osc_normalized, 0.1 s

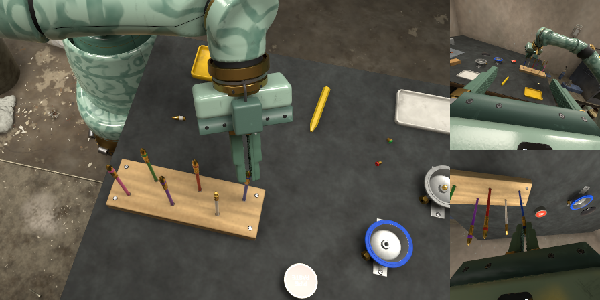R 732 -102 137, 52 -27 -81, 47 88 1, 7. L 455 259 241, 67 -74 -10, -74 -67 6, 110. Camera 860 -239 627, -32 24 -92, 60 80 0

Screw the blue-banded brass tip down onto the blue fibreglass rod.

[0.007, -0.003, 0.001, 0.014, -0.002, -0.246, 0.90, 0.000, 0.000, 0.000, 0.000, 0.000, 0.000, -1.00]
